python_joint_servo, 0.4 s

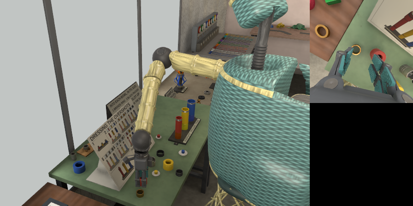R joints 94 -2 60 114 -99 -61 87, 434 217 83, 1 0 -100, 50 -87 0, 55. Torso joints 831. Base. Camera -237 1031 1064, 52 -71 -47, -81 -59 0
arm.servo_j([1.649, -0.036, 1.054, 1.987, -1.726, -1.069, 1.521])
arm.gripper.move(0.055)
torso.move(0.831)
base.move(0.000, 0.000, 0.000)

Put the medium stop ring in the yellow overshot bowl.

arm.servo_j([1.615, -0.086, 1.038, 1.931, -1.741, -1.058, 1.531])
torso.move(0.829)
